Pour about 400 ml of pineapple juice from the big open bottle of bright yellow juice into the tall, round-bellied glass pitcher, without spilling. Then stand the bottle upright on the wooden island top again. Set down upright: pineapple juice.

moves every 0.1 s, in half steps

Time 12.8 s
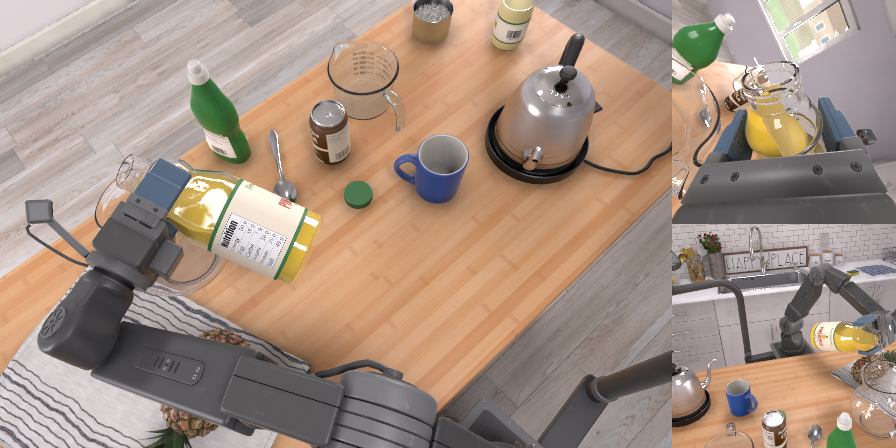C563 R445619325540501592530405488074

R500496500495500482500
R500496500495500482500
R502496500495500482500
R502494500495500482500
R500494500495500484500
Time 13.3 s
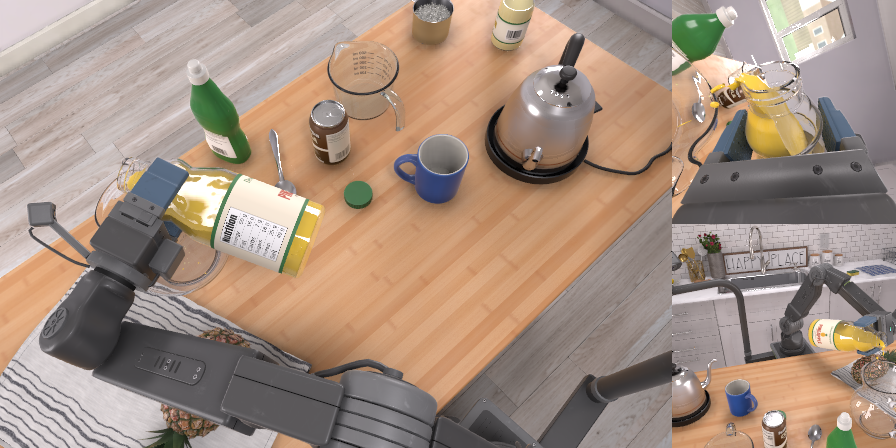C563 R445619325540500592521403491074

R500494500495500486500
R500496500497500488500
R500496498497500488500
R500496500497500486500
R500494500497500486500
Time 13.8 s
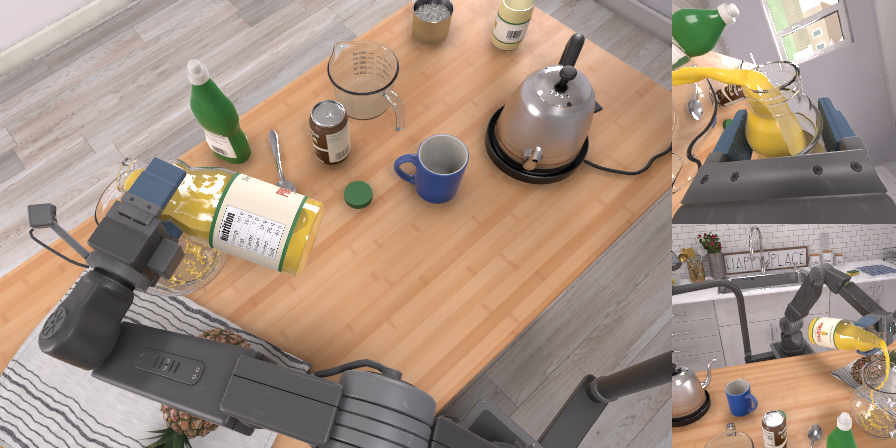C563 R445619325540500592517402492074

R500494500495500488500
R500494500495500488500
R500494500497500488500
R500494500497500488500
R500494500497500488500
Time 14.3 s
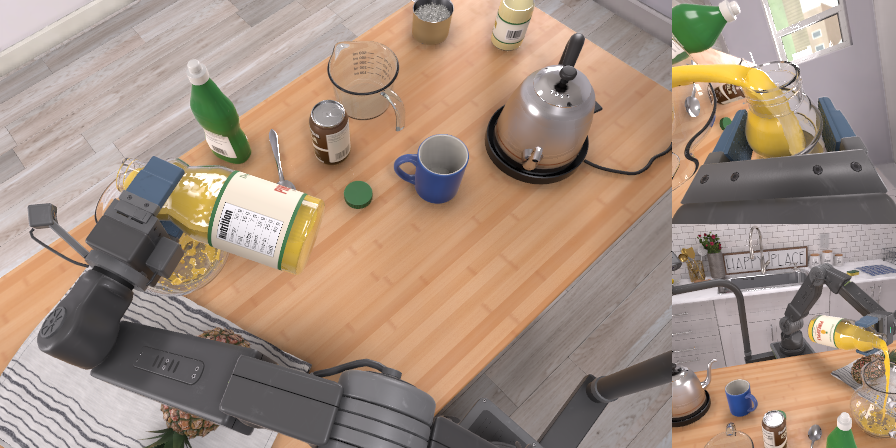C563 R445619325540500591514401494074

R500494500497500488500
R500494500497500488500
R500496500497500486500
R500496500495500486500
hold
